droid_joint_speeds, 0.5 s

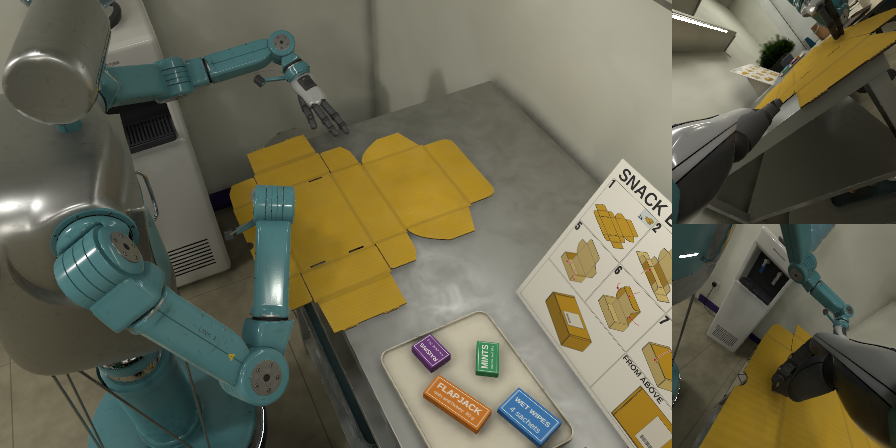R joints 39 23 -37 129 61 -88 -16, 366 -24 866, 1 12 -99, 12 99 12, 0, tips 15 42 124, 21 51 125, 4 51 124. L joints 58 40 -34 61 103 -77 -76, 587 270 821, 7 -30 -95, -25 92 -31, 28, tips 56 -104 74, 26 -141 101, 4 -153 102. Torso joints 229. Base. Camera 247 -903 1788, 19 65 -73, 93 -37 -8

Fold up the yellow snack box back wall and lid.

[-0.04, 0.02, -0.02, -0.02, -0.03, 0.05, -0.04, 1.00, 0.005, 0.029, -0.018, -0.002, -0.020, -0.011, 0.002, -0.011, -0.006, 0.07, -0.23, -0.04, -0.11, -0.04, 0.03, -0.02, 0.71, 0.000, 0.000, 0.000, 0.000, 0.000, 0.000, 0.000, 0.000, 0.000, 0.000, 0.000, 0.000, 0.000]
